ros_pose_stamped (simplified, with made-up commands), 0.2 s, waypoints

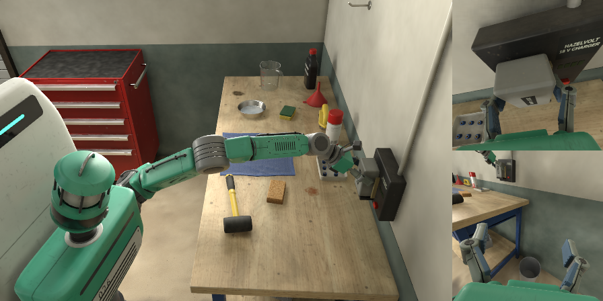R 432 -240 97, 71 69 -12, 68 -72 -12, 116. L 785 485 231, 82 18 -55, 21 -98 0, 75. Base. Camera 631 -529 1057, -25 76 -61, 96 28 -4
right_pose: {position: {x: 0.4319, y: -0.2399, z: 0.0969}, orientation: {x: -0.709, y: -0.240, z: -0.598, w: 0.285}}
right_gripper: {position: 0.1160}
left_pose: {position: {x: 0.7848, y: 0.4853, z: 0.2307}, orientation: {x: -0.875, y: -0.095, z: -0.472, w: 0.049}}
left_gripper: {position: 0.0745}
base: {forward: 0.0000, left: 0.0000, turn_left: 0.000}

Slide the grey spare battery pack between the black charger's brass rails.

right_pose: {position: {x: 0.4351, y: -0.2369, z: 0.0969}, orientation: {x: -0.710, y: -0.240, z: -0.597, w: 0.285}}
left_pose: {position: {x: 0.7848, y: 0.4853, z: 0.2327}, orientation: {x: -0.878, y: -0.100, z: -0.466, w: 0.048}}
left_gripper: {position: 0.0646}
base: {forward: 0.0003, left: 0.0001, turn_left: -0.001}
